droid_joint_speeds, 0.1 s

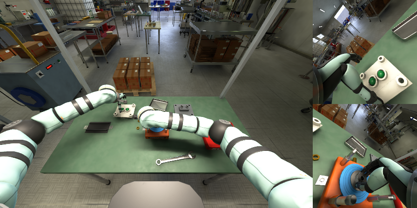R joints 61 16 -66 94 76 -139 159, 464 -2 75, 1 1 -100, 86 -51 0, 26, tips 14 20 104, 19 58 105, 3 58 105. L joints 56 51 -55 89 62 -73 73, 593 224 90, 0 0 -100, -100 0 0, 81, tips 13 23 96, 18 -102 96, 3 -103 97. Torso joints 290. Base. Head 0 42. Camera 119 2 599, 69 0 -73, 0 -100 0

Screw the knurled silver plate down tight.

[0.00, 0.04, -0.03, 0.07, -0.05, 0.06, -0.12, 0.85, 0.007, -0.102, 0.035, 0.006, 0.076, 0.025, -0.003, 0.042, 0.016, 0.00, 0.00, 0.00, 0.00, 0.00, 0.00, 0.00, 0.00, 0.000, 0.000, 0.000, 0.000, 0.000, 0.000, 0.000, 0.000, 0.000, 0.000, 0.000, 0.000, 0.00, 0.00, 0.00]
